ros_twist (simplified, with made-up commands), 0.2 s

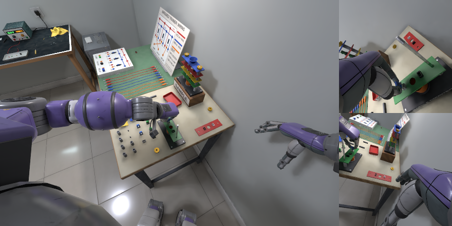R 329 -249 201, -8 16 -98, 91 42 0, 96, tips 15 -12 123, 21 106 124, 4 106 125, -13 107 122. L 410 114 88, 20 16 -97, -69 72 -3, 1, tips 15 -36 124, 16 -59 125, 7 -45 63, -11 -43 56. Base. Camera 92 20 606, 56 16 -82, 27 -96 0

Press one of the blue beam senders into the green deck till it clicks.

right_twist: {linear: {x: 0.000, y: 0.000, z: 0.000}, angular: {x: 0.00, y: 0.00, z: 0.00}}
right_gripper: {position: 0.096}
right_thumb: {thumb_x: 0.000, thumb_y: 0.000, thumb_z: 0.000}
right_index: {index_x: 0.000, index_y: 0.000, index_z: 0.000}
right_middle: {middle_x: 0.000, middle_y: 0.000, middle_z: 0.000}
right_ring: {ring_x: 0.000, ring_y: 0.000, ring_z: 0.000}
left_twist: {linear: {x: -0.006, y: -0.002, z: -0.015}, angular: {x: -0.04, y: -0.02, z: 0.08}}
left_gripper: {position: 0.000}
left_thumb: {thumb_x: 0.000, thumb_y: 0.000, thumb_z: 0.000}
left_index: {index_x: 0.000, index_y: 0.000, index_z: 0.000}
left_middle: {middle_x: 0.000, middle_y: 0.000, middle_z: 0.000}
left_ring: {ring_x: 0.000, ring_y: 0.000, ring_z: 0.000}
cmd_vel: {linear: {x: 0.000, y: 0.000}, angular: {z: 0.00}}
